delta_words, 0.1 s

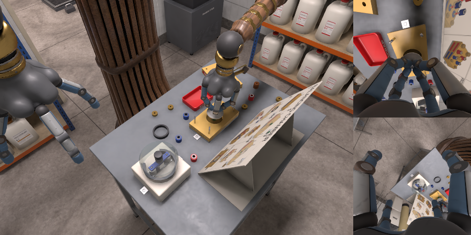R -310 444 339, 0 100 0, 72 0 69, 195, tips 0 -110 179, 109 0 179, 0 109 179, -109 0 179. L 122 724 631, -7 100 -4, 97 6 -22, 9, tips 0 14 178, 14 1 177, 1 -15 179, -15 1 178. Base. Camera 816, -4 78 63, 100 5 0

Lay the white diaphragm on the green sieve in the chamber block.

R right 1 up 1 away 1t500500500i500500500m500500500 L left 2 down 15 near 1 tipnear 1 close 9t500495497i492500495m499510494r512499493 B500500500
